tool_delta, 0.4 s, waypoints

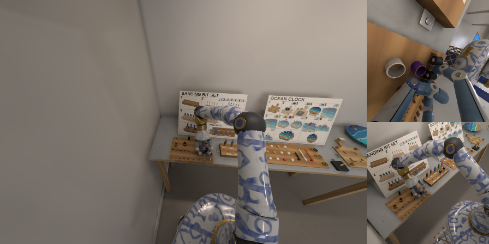R 129 671 380, 12 80 -59, -19 -56 -81, 27, tips 0 29 103, 17 10 147, -13 9 147. Base. Camera 1541, 0 72 69, 100 0 0

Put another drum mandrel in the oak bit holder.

R502504493500500500485t500500499i493501498m509498496 B500500500
